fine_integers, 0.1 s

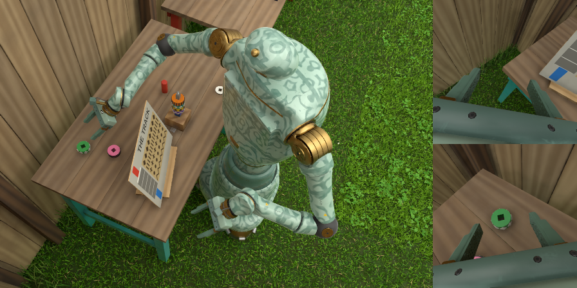R 604 -392 825, 76 -7 -65, -10 -100 -1, 80. L 444 199 884, 75 -23 -62, -31 -95 -1, 80. Base. Camera 682 478 2171, -32 -35 -88, -84 54 9
60416,-39229,82461,28132,-1424,13058,7952,44360,19856,88362,26856,-4286,13020,8046,0,0,0

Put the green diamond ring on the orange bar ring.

63205,-38147,78726,27863,-2149,12929,7952,44354,19858,88364,26845,-4287,13026,8046,3,-2,2
